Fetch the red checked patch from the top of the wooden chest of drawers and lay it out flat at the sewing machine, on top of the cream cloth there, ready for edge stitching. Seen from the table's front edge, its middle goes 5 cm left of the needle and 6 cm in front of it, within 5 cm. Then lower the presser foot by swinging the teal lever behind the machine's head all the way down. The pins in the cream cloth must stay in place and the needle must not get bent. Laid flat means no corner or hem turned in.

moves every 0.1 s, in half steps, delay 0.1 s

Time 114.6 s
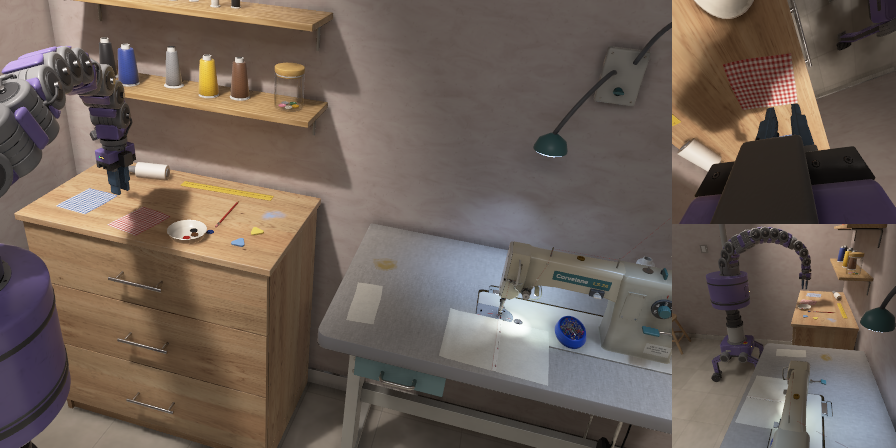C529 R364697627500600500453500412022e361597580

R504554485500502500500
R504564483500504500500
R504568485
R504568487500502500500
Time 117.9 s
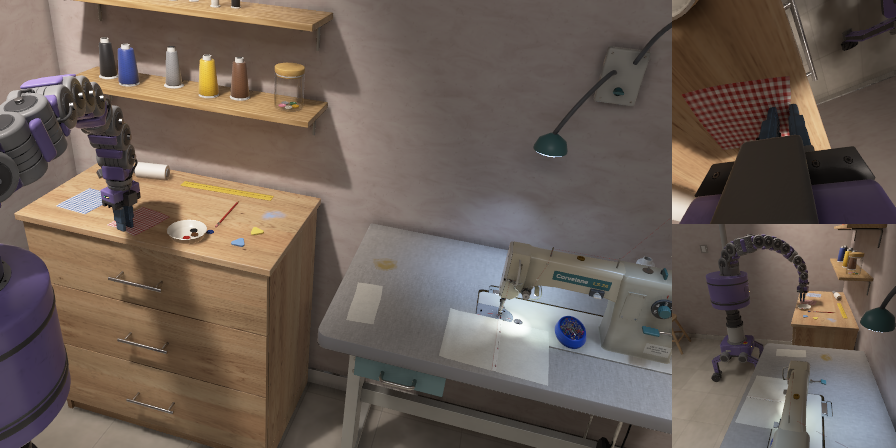C529 R365723623500600500450500413012e364615583

R500502498500500500495
hold
hold
R500500498500502500500
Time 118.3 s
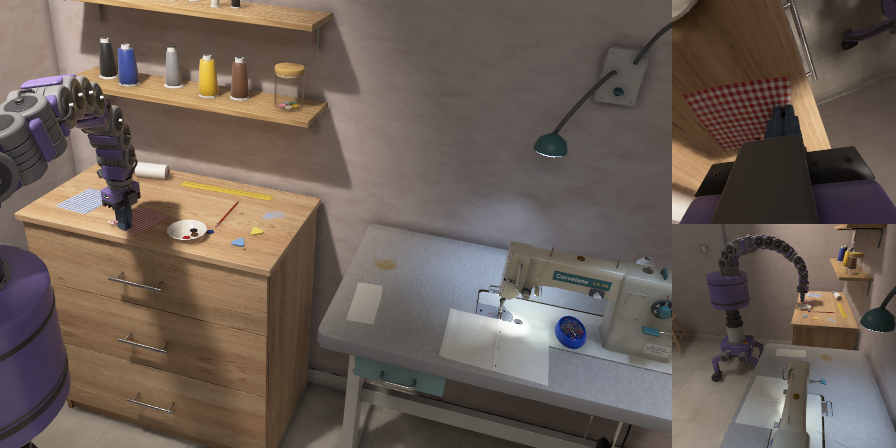C529 R365723623500600500450500413006e364615583

hold
hold
R500502498
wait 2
R502482502
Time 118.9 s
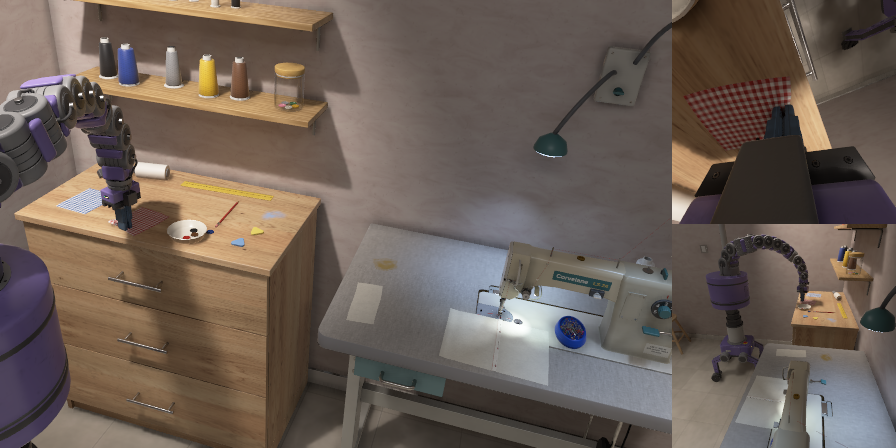C529 R365723623500600500449500414005e364615583

R505462505
R505444507500500500495
R507434505
R509440505
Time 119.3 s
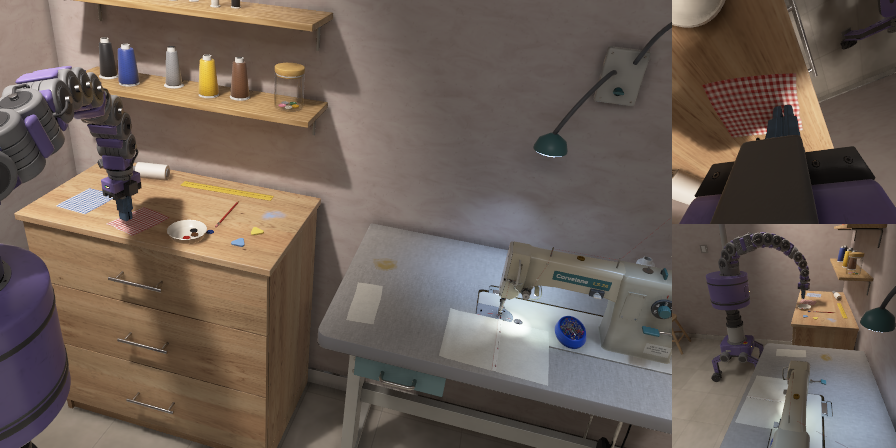C529 R367713625500600500449500414000e363607582

R506466503
hold
hold
hold
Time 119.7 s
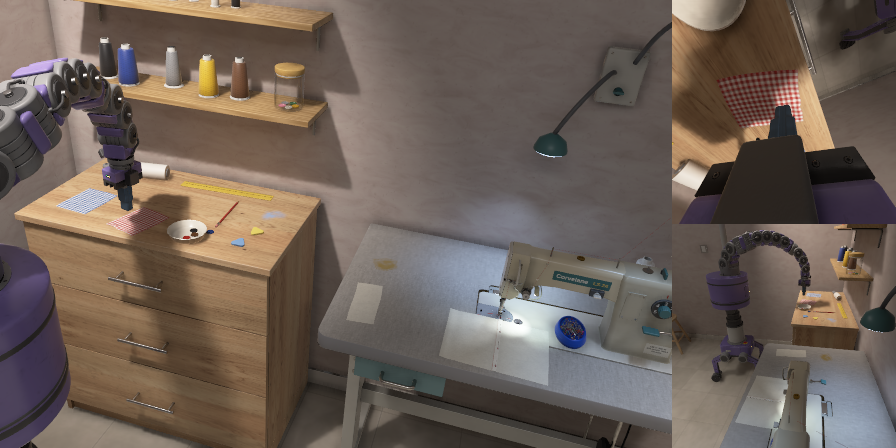C529 R367709626500600500449500414000e364604582

R495508493500502500510
R491520489500502500520
R488526487500502500500
R488526487500502500515
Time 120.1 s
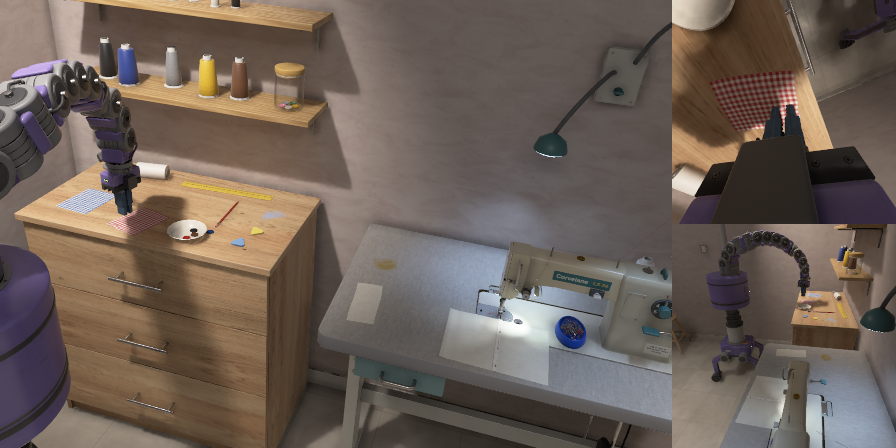C529 R366713624500600500448500415017e362607582

R491528491500502500500
R495530493
R500526496
R500520498
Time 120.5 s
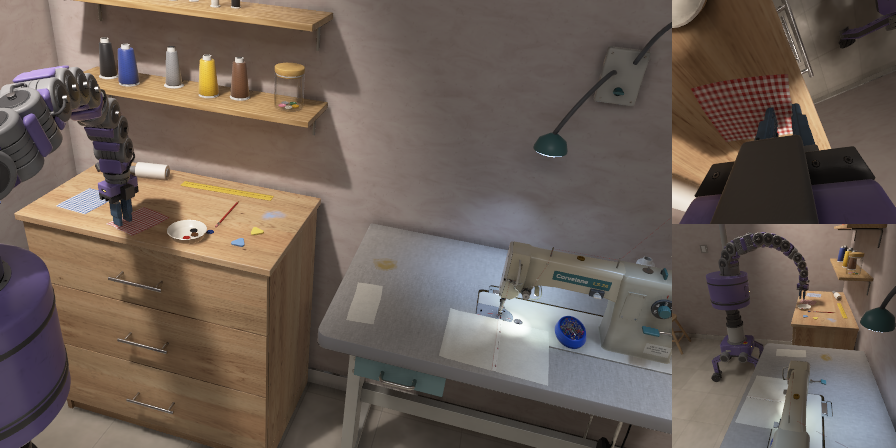C529 R364720623500600499447499415023e362612583

R500512498
hold
hold
hold
R500498498
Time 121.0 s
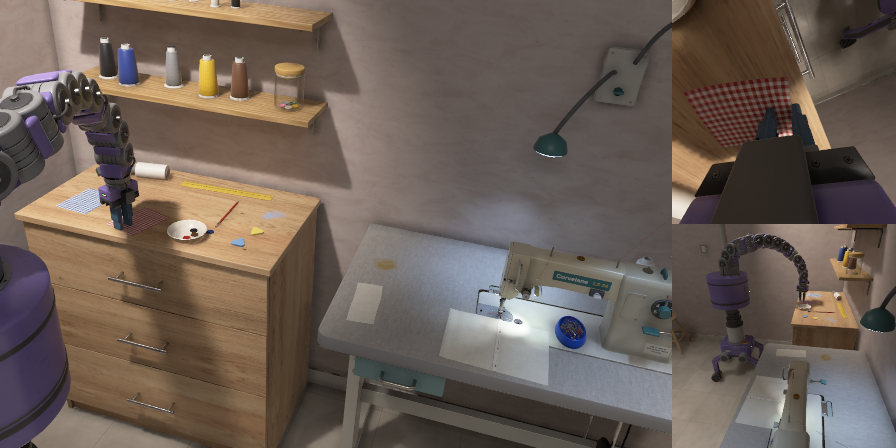C529 R364722623500600500447500415023e362613583

R500500498
R500502498
R500504498
R500504498
R500504498
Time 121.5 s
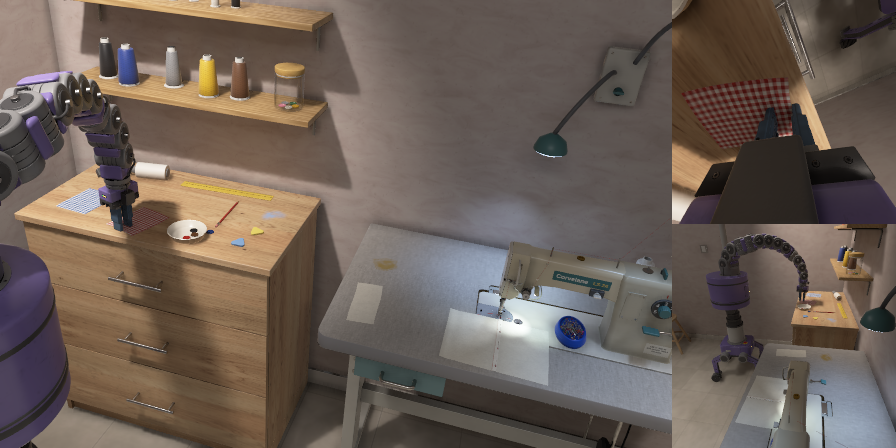C529 R364723623500600499447499415023e363614583

R502502498
R500496498
hold
hold
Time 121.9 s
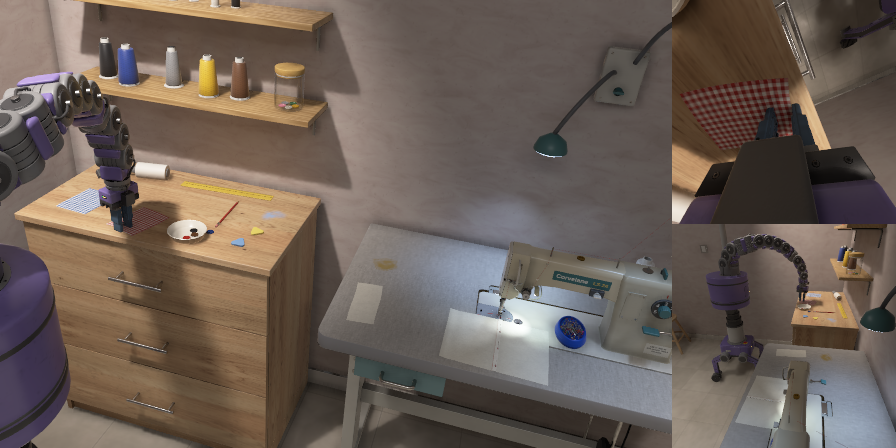C529 R364723623500600500447500415023e362614583

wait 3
R502498498
R502500498502502500500
hold
R500502498
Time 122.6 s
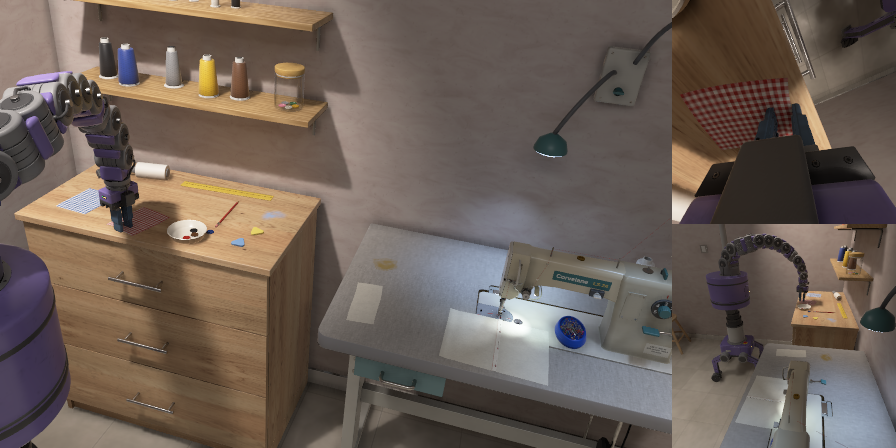C529 R364723623500600500447500415023e362614583

R500502500500502500492
hold
R500500498500500500490
R500500498500500500495
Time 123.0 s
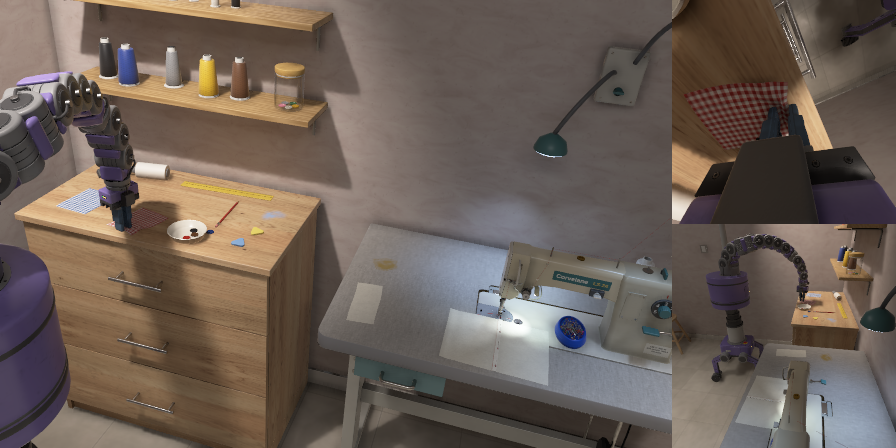C529 R364723623500600500446500416013e362614583

R500502498500500500494
hold
hold
R500500496500502500495
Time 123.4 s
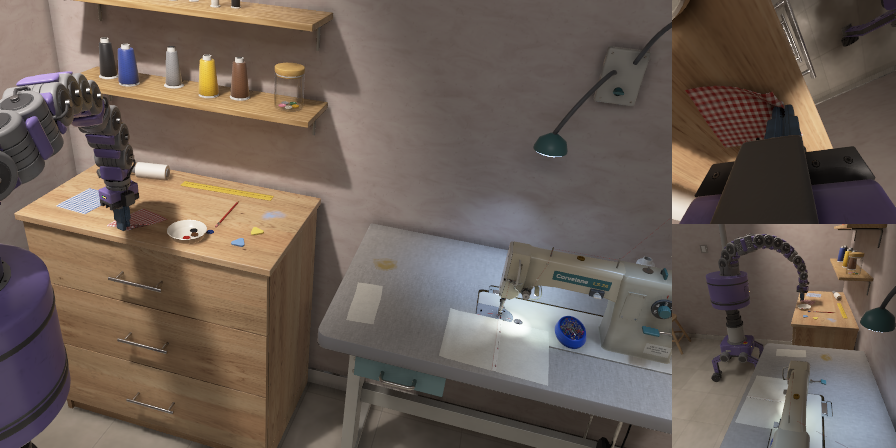C529 R364723623500600500446500416005e362614583

hold
R500502498
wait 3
R500500498500502500500
hold
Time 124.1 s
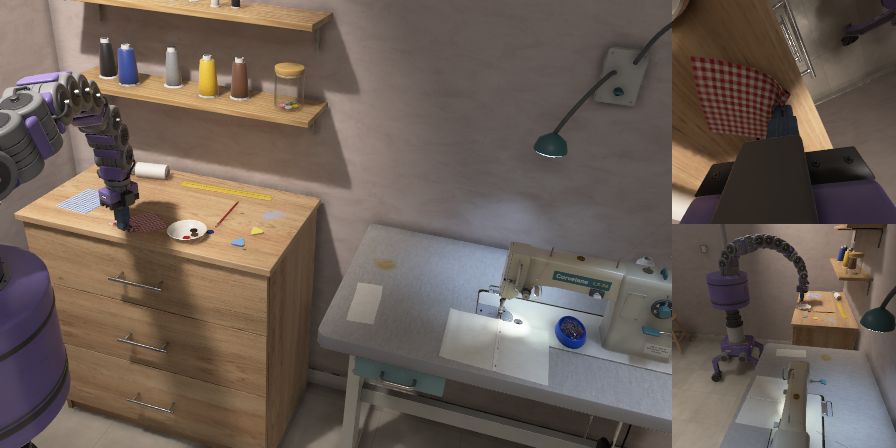C529 R364723623500600500445500417002e362614583

hold
R502482502
R505460505
R507440507
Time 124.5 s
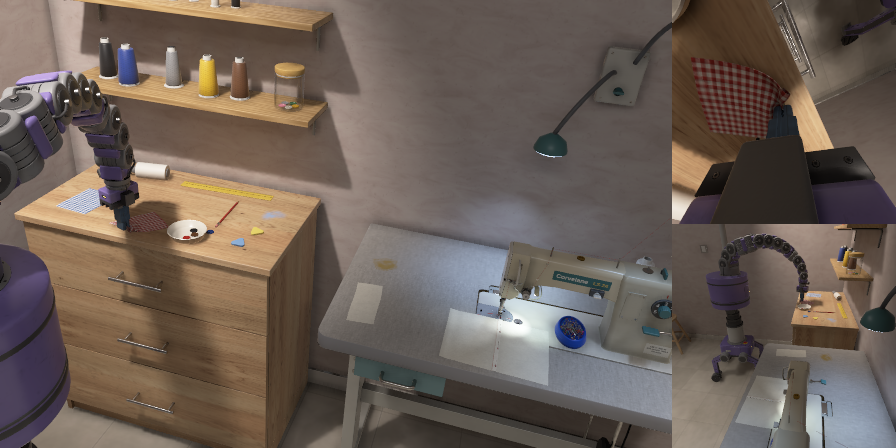C529 R365721624500600500444500417002e362611583

R509430507
R513420506500498500500
R517410504
R522404501500496500500
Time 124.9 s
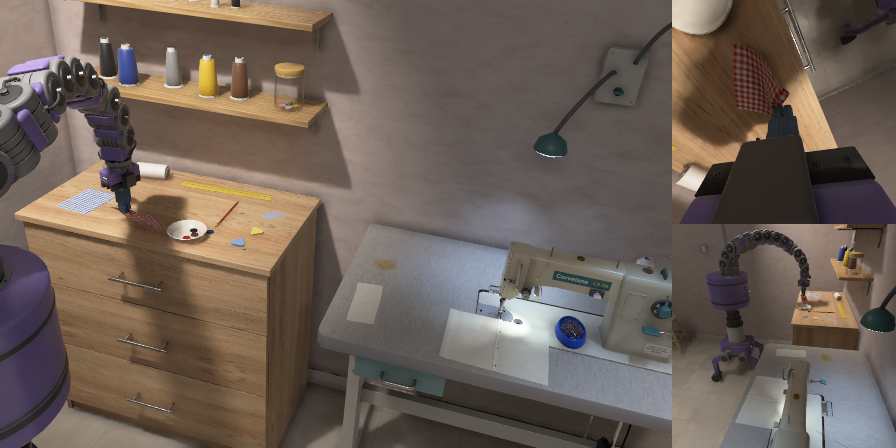C529 R367705625500600501445501417002e362598581

R528398499
R542408485498494500500
R559422473498492500500
R577450458498492500500
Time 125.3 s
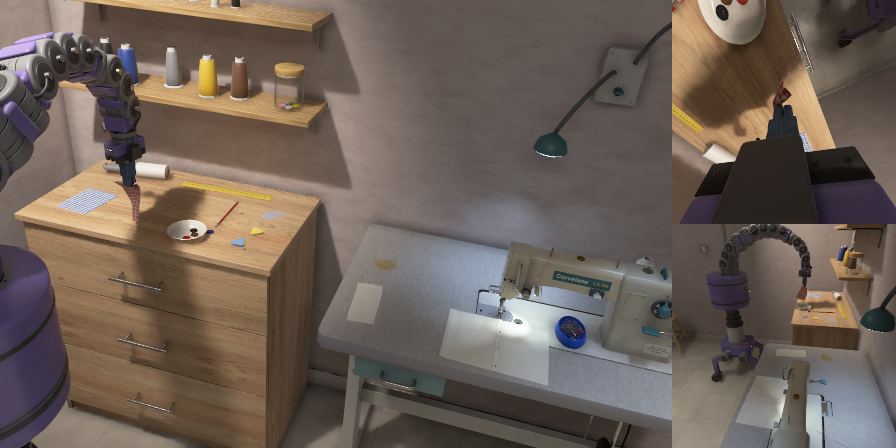C529 R375685624500600501448501415002e366583575

R586478445498492500500
R591492438500492500500
R591494438500492498500
R589496439500492498500
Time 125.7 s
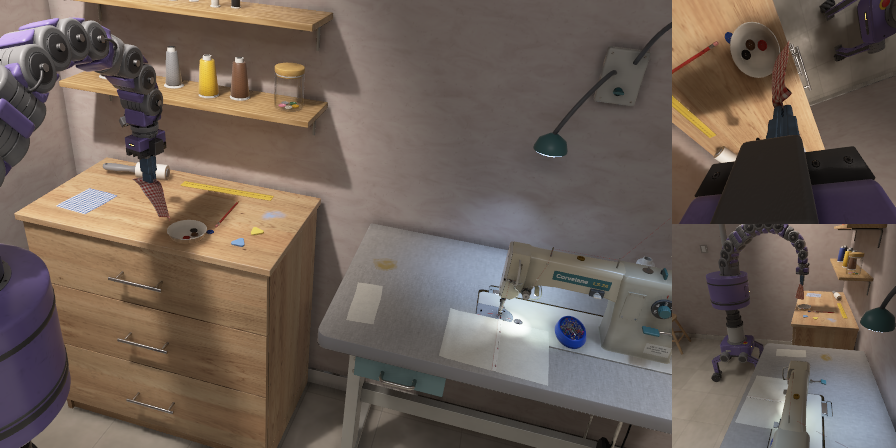C529 R394680613500600501453501412002e378578568

R589500439498492498500
R589496439498492498500
R589496439500492500500
R589496439500492500500
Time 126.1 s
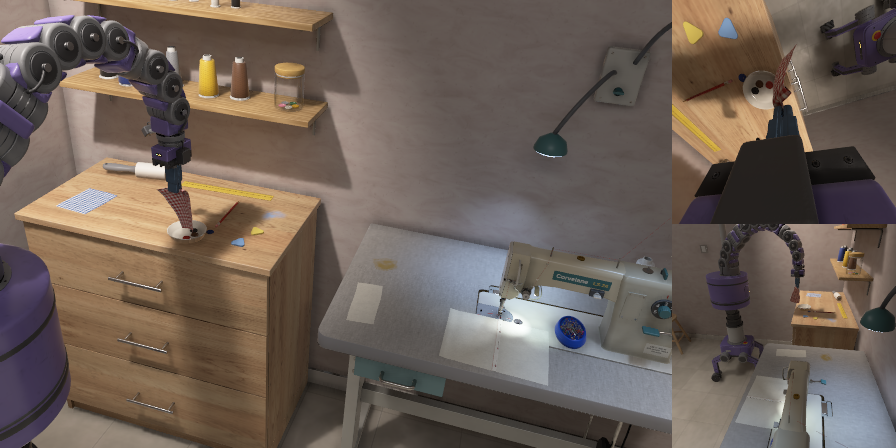C529 R414680599500600500459500409002e393576560

R589496439500492498500
R587496439500494498500
R587496439500494498500
R587496441500492498500
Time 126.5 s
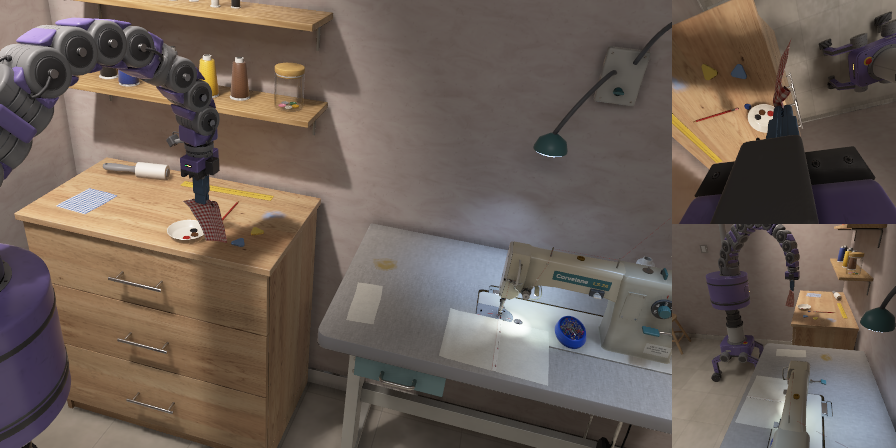C529 R434680586500600501464501407002e408575551

R585496441500492500500
R576496444500492500500
R567496451500494498500
R550496464498496498500
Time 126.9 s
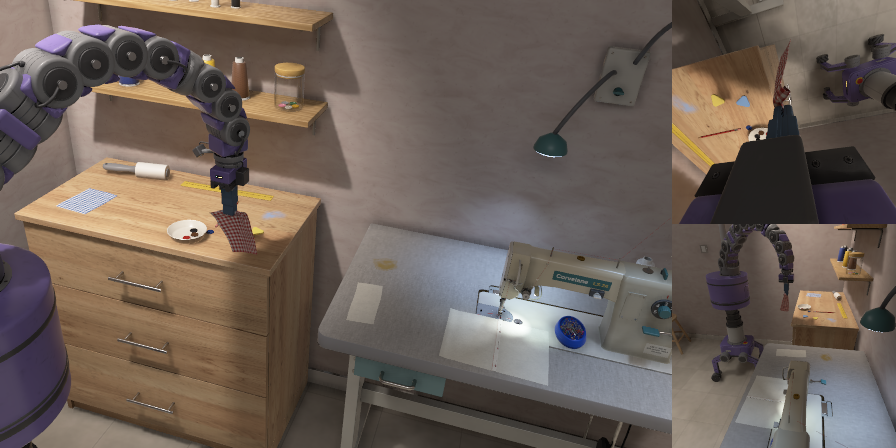C529 R452680574500600501469501405002e421577542

R535496473498496498500
R516496486
hold
R498496498
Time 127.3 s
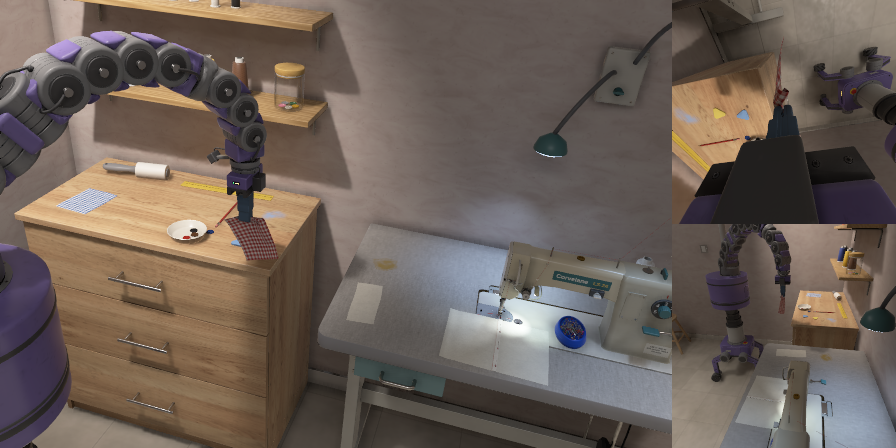C529 R459680570500600500471500404002e424577539

hold
hold
B500499500
B501494500
B503486500
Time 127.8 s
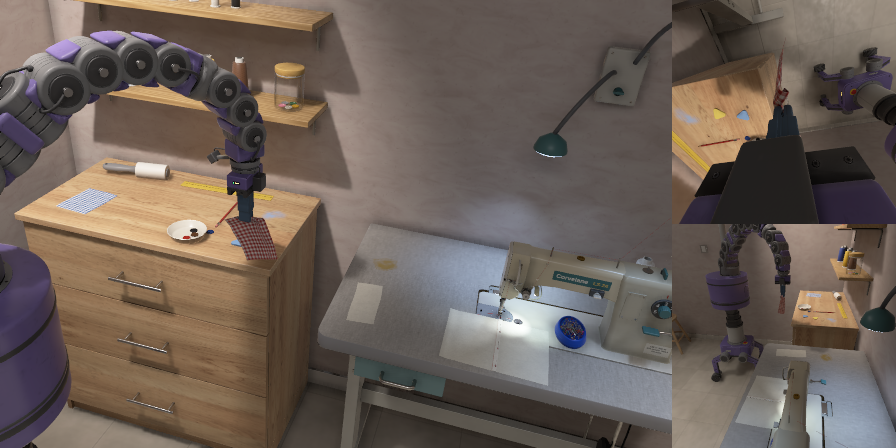C529 R459680570501600500471500404002e425577539

B505477500
B507469500
B509461500
B510455500
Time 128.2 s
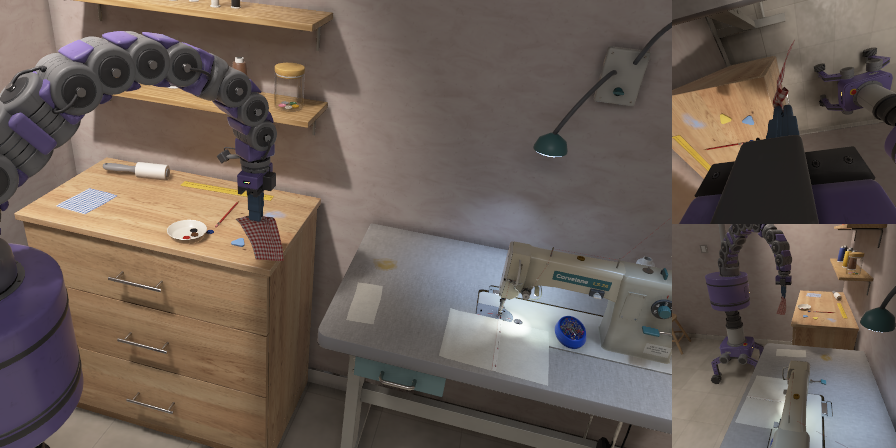C529 R470680570501600500471500404002e439578540

B511450500
B512445500
B513440500
B514437500
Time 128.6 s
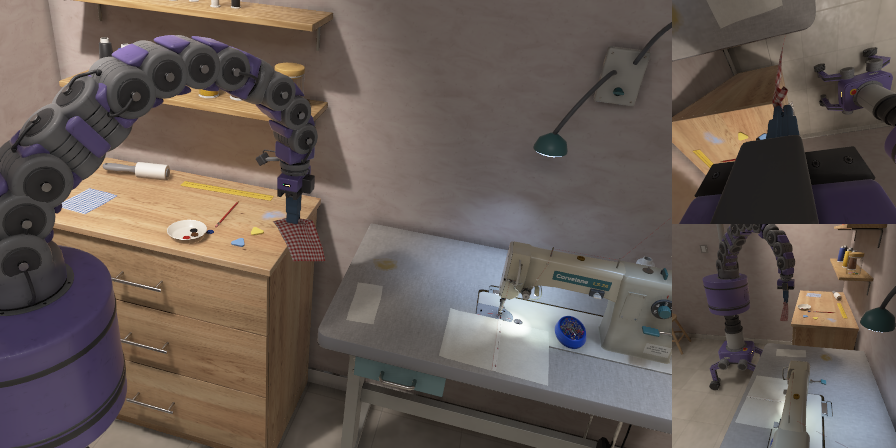C529 R494680571501600500471500404002e464578541

B515435500
B515433500
B515432500
B515433500
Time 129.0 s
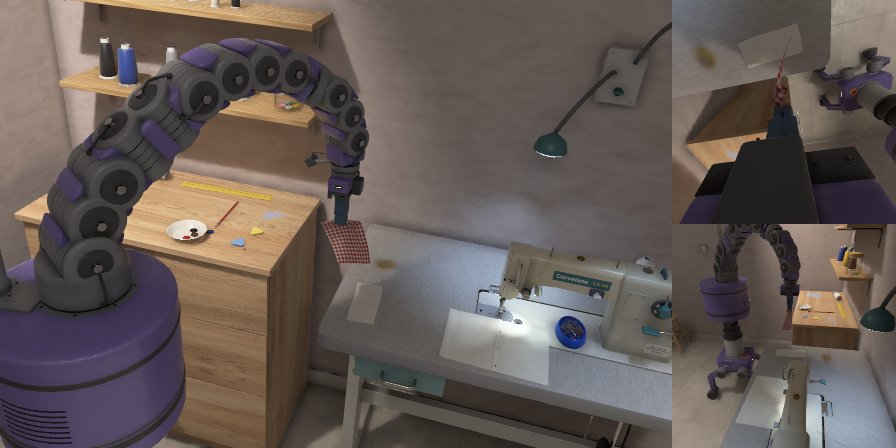C529 R524680572501600500471500404002e493578542

B514435500
B513439500
B513442500
B512447500
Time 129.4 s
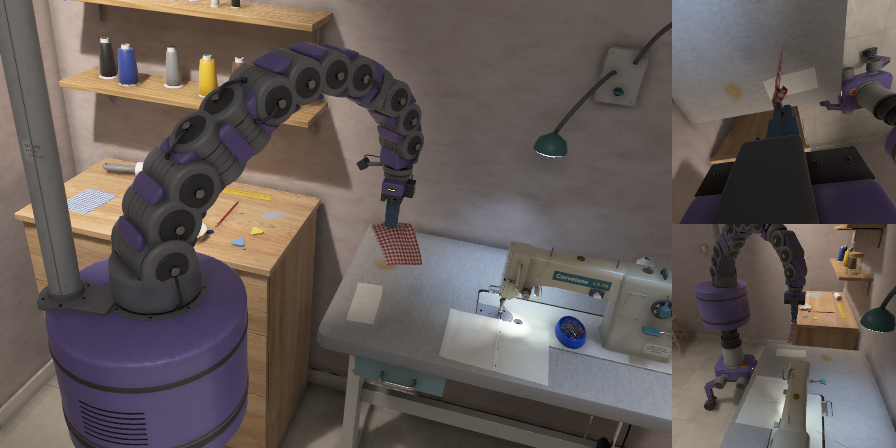C529 R554680573500600500471500404002e521577543

B510452500
B509458500
B508465500
B506473500
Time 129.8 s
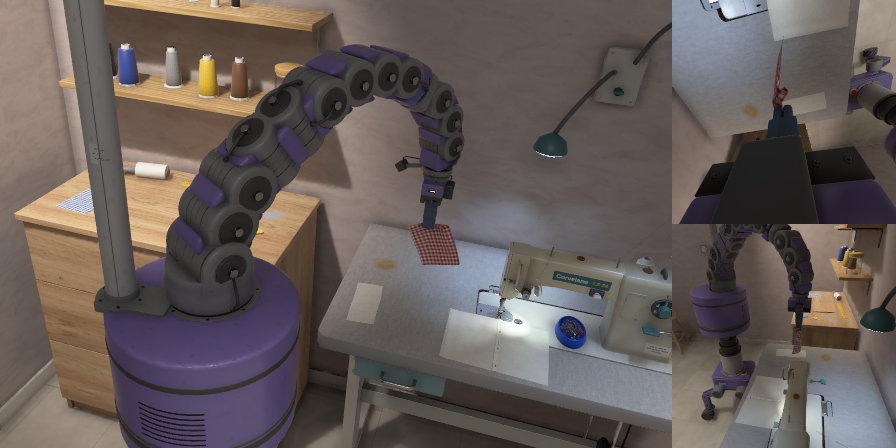C529 R575680574500600500471500404002e540577544

B504480500
B502488500
hold
hold
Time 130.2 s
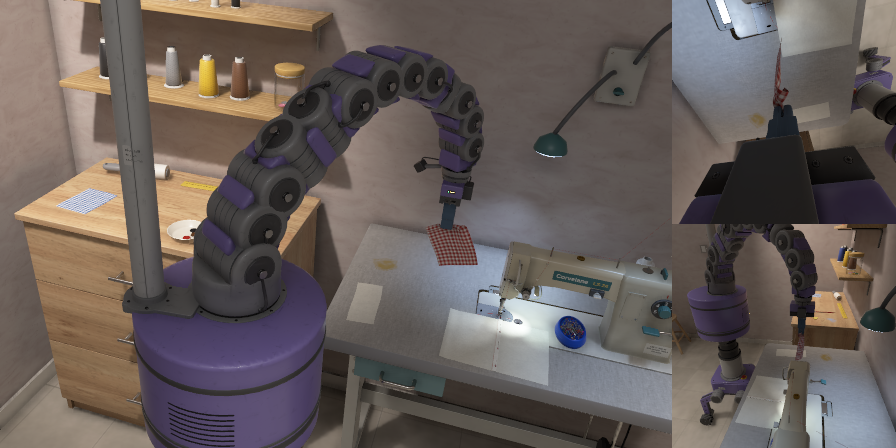C529 R583680574500600500471500404002e546577544

B500500500
hold
hold
hold
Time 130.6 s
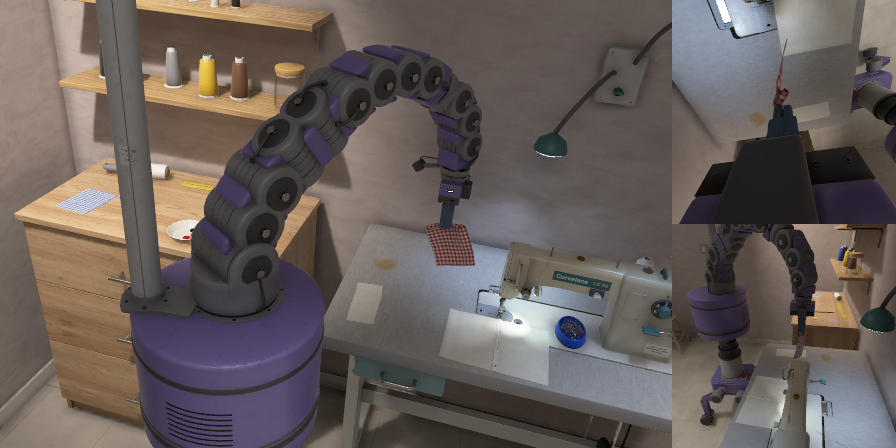C529 R582680575501600500471500404002e546577544

hold
hold
hold
hold
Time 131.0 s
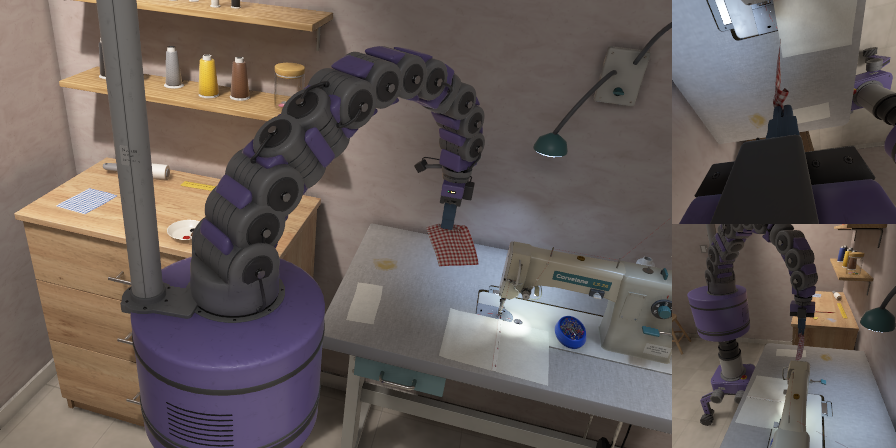C529 R582680574500600500471500404002e547577544

hold
hold
hold
hold
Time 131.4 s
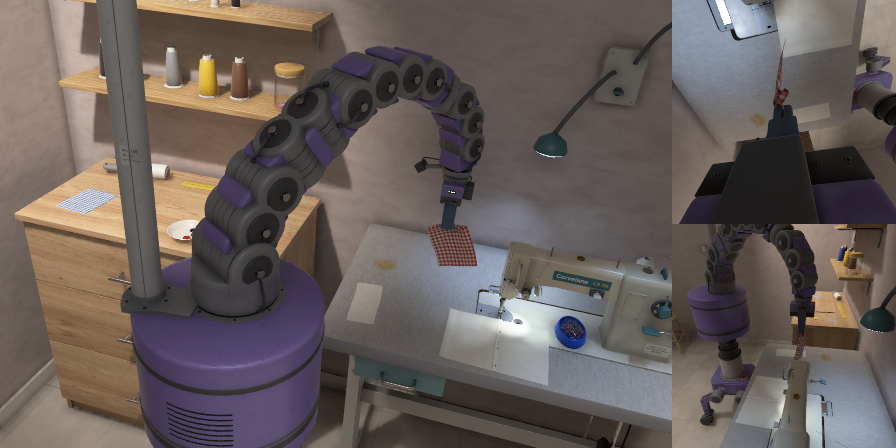C529 R582680574500600500471500404002e547577544

hold
R506510501500492500500
R517524504500484500500
R527538509500478500500
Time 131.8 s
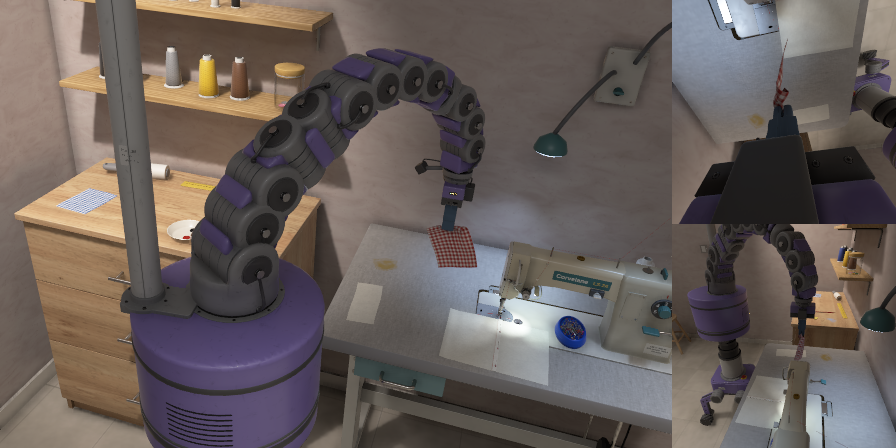C529 R584683575500600500477500403002e549581545

R534548512500472498500
R536556514502468498500
R538558511502466500500
R537562504500470500500
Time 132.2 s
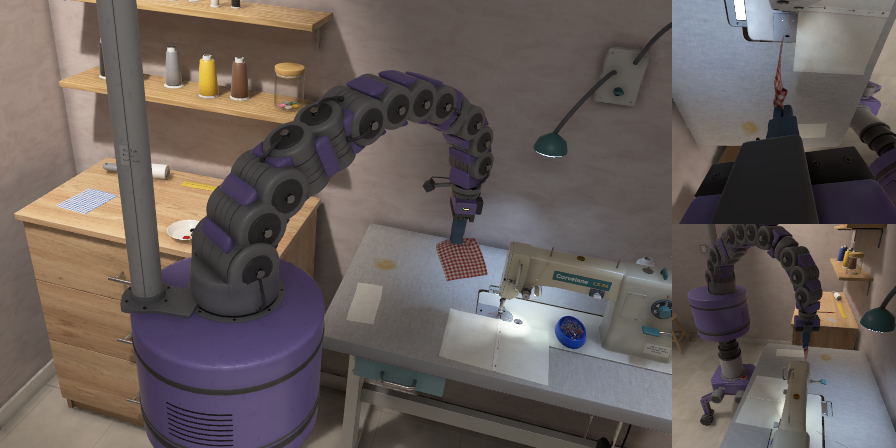C529 R592695578500600500500500400002e556594548

R533566492500476498500
R523564475502484498500
R516558464
R513554456
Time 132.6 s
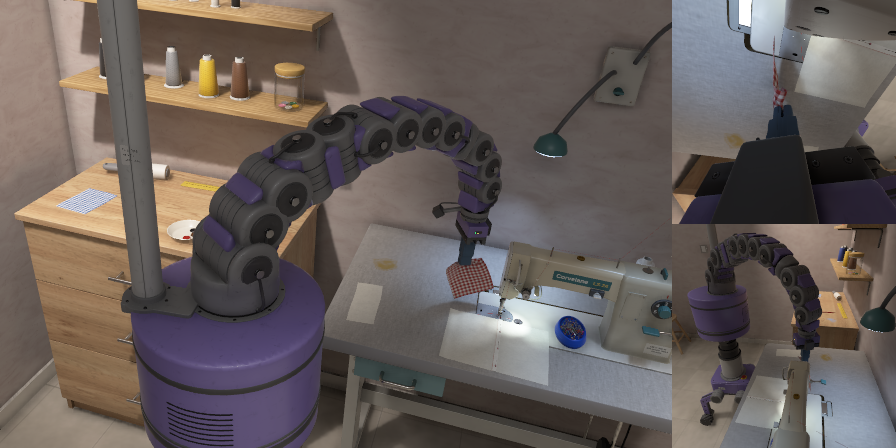C529 R599710574500600500512500401002e562606547

R510548452
R510544448
R510540448
R507538445
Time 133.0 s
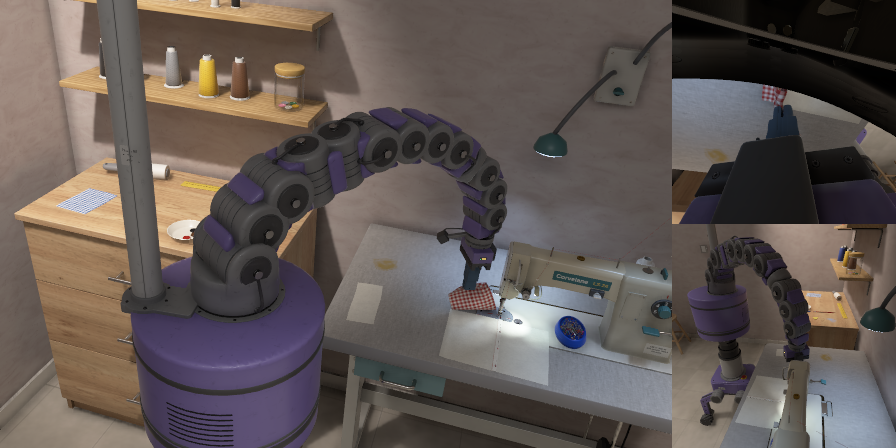C529 R601721563500600500512500401002e567613541

R507532443
R505526445
R502522449
R500518450
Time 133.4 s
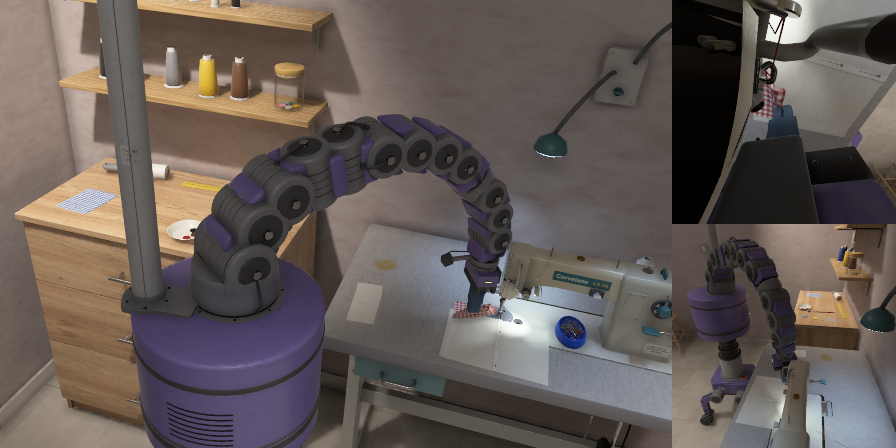C529 R603728551500600500512500401002e570616533

R498516448
R496514450
R496514454
R498514466
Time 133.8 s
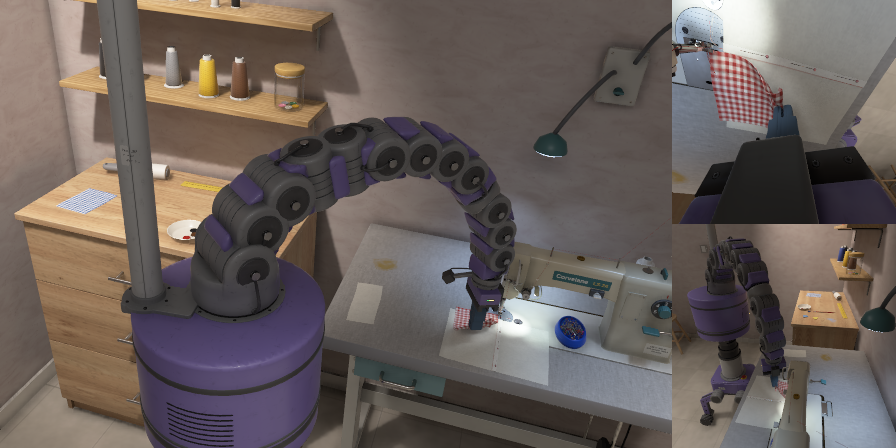C529 R602732541500600500512500401002e572618526

R497514476
R496506486
R497500494
hold
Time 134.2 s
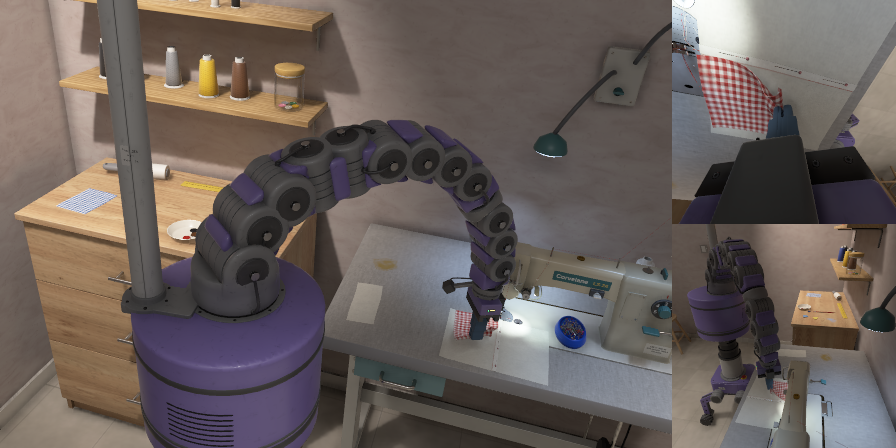C529 R602735537501600500512500401002e573619524

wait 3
R498496500
hold
R496496500
hold
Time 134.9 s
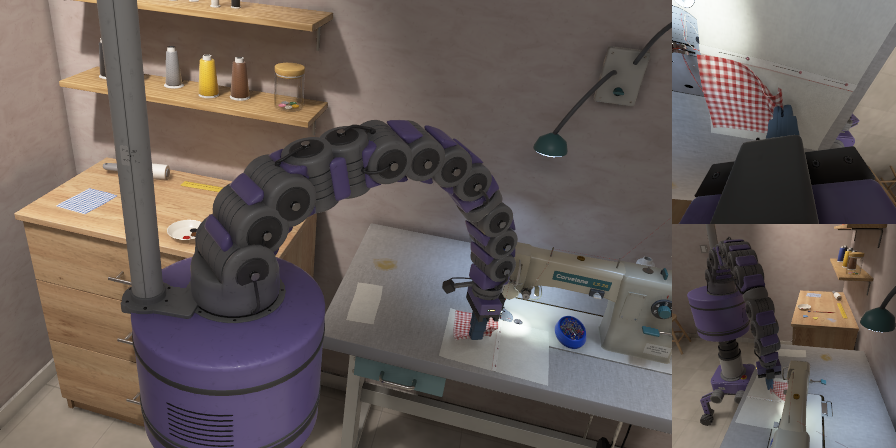C529 R602735538500600500512500401002e573619524

R498496498
hold
R498500498
R498504498
R498506498
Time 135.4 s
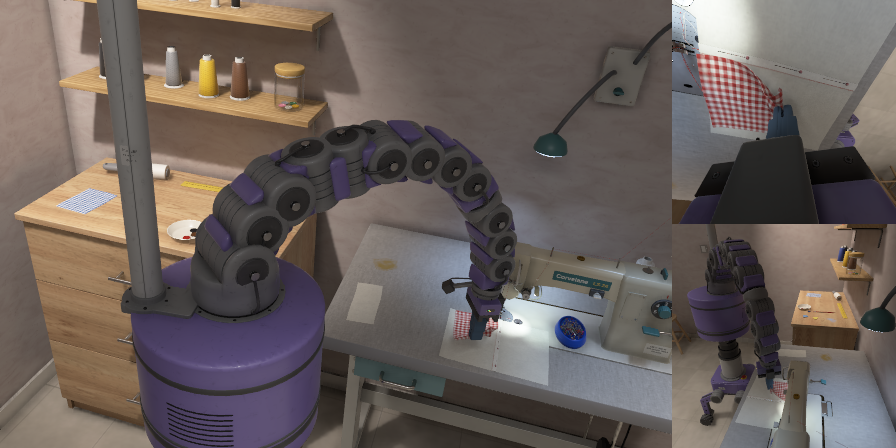C529 R602735538500600500512500401002e573620524

R498504498
R498504500
R498504500
R498504498
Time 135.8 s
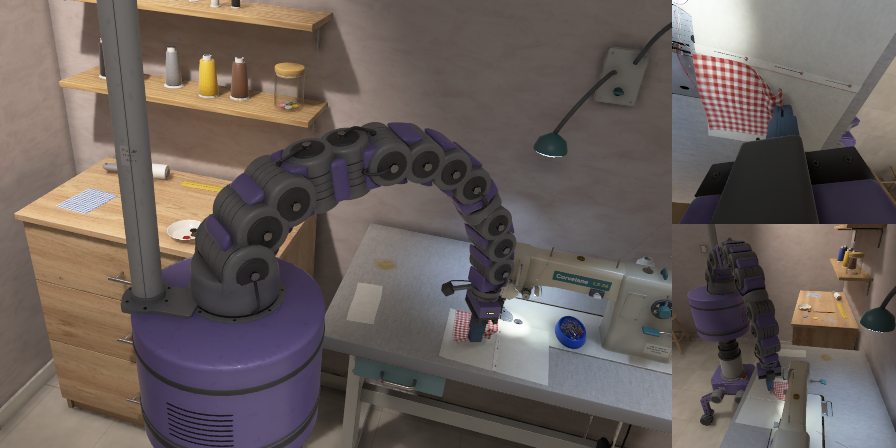C529 R602737538500600500512500401002e573622525

R500504498
R500504498
R498504498
R498496498
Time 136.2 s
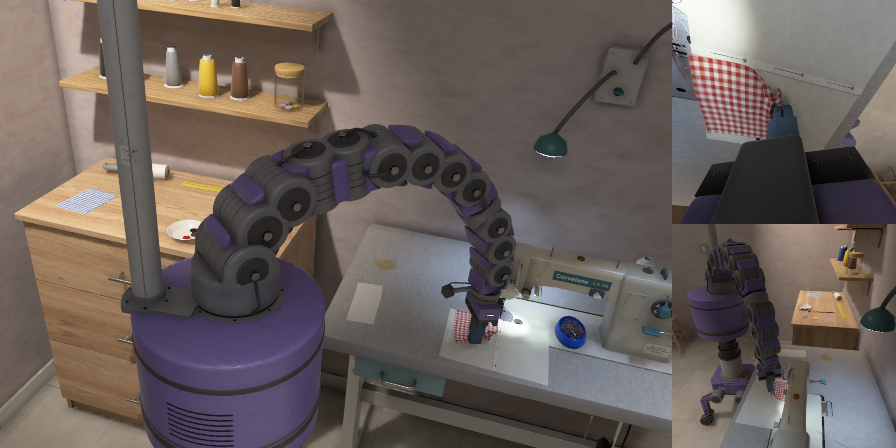C529 R602738538500600500512500401002e573623525

hold
hold
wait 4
R498498498
R498500498498498502510
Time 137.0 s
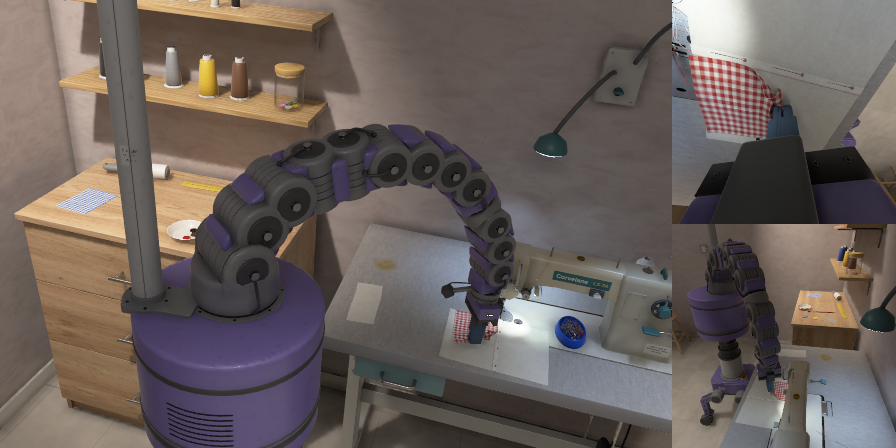C529 R602738538500600500512500401002e573623525

R498500498498502502507
R498498500500506500507
R500498500502508498500
R500498500500512498500
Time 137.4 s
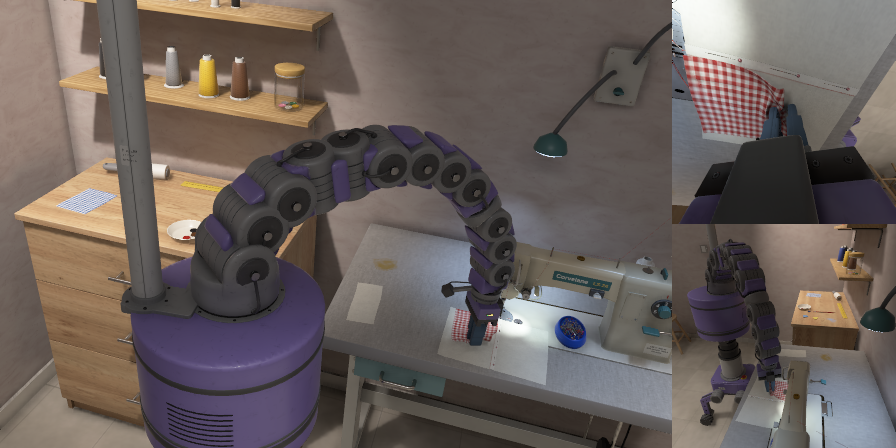C529 R602738537500600500509500400013e573623525

R500498500500510500500
R498498500500506500500
hold
hold
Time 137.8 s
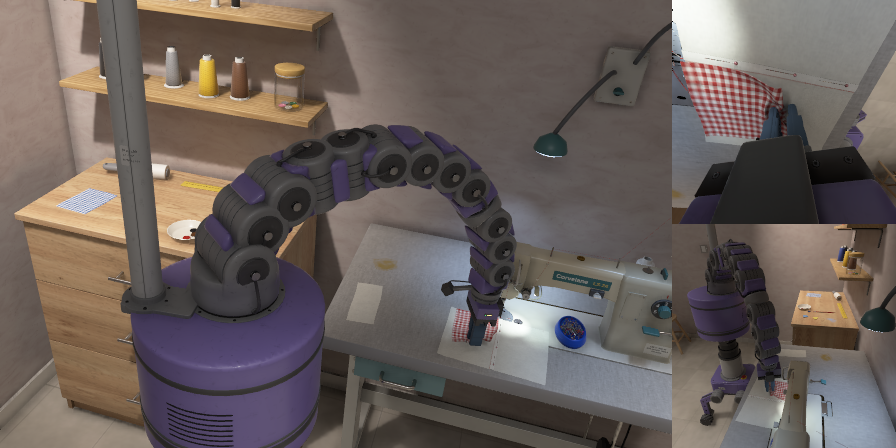C529 R602738538499600499503499400013e573623525

hold
R500500500502500500500
R500500500506500499505
R498498500
R498500502502498500506
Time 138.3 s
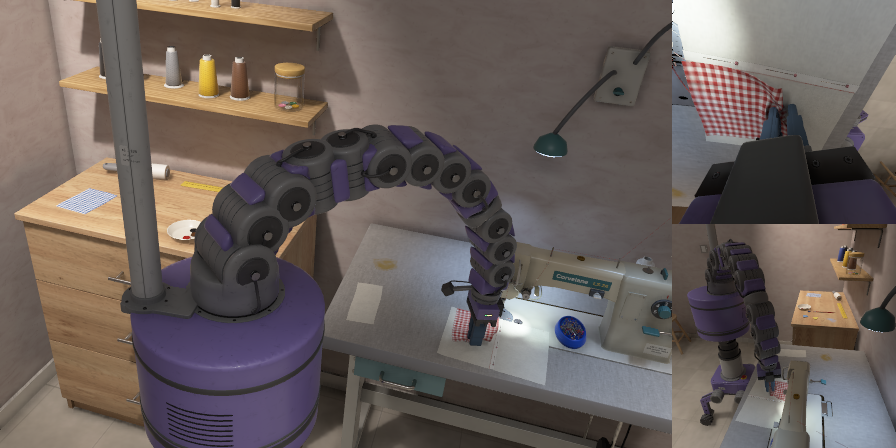C529 R602738538500600502503502400018e573623524

hold
R498498502502500500505
R496500502502500500500
R496500502
